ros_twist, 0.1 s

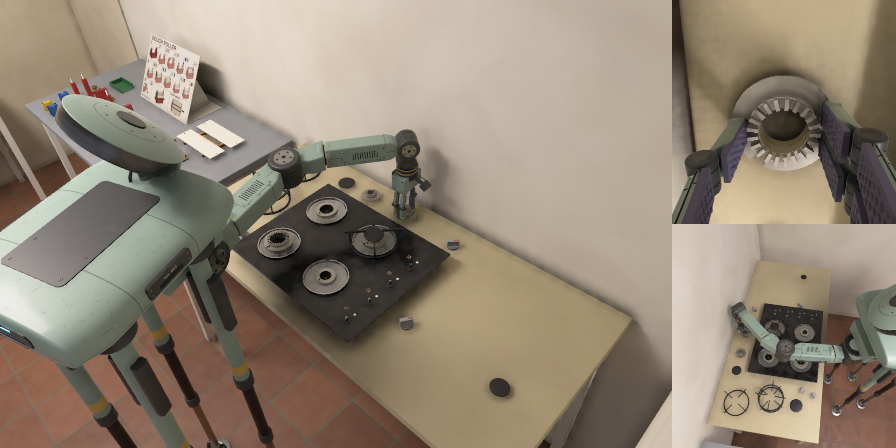R 793 -344 851, 0 1 -100, -96 28 0, 53. Base. Camera -442 -815 1972, 64 38 -66, 45 -89 -8

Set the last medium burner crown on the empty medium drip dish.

twist: {linear: {x: 0.000, y: 0.000, z: 0.000}, angular: {x: 0.00, y: 0.00, z: 0.00}}
gripper: {position: 0.039}
cmd_vel: {linear: {x: 0.000, y: 0.000}, angular: {z: 0.00}}
